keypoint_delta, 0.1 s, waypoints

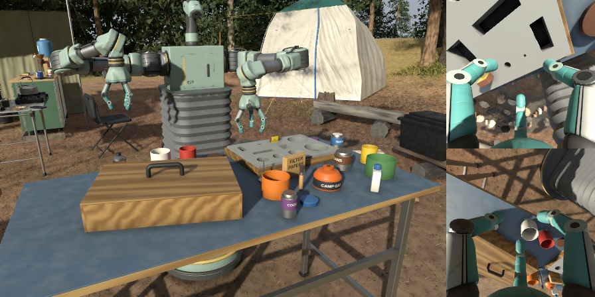R -404 224 1229, 0 100 0, 93 0 37, 60, tips 0 -38 146, 33 19 147, -33 19 147. L 116 347 1311, 7 100 4, -91 8 -40, 79, tips 0 47 147, 41 -24 146, -41 -24 146. Base. Camera 462, -1 32 95, 100 2 0

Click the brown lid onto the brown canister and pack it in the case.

R501499501504500501495500498t500500500i500500500m501499500 L443500472489497495499503497t500500500i501500500m499500500
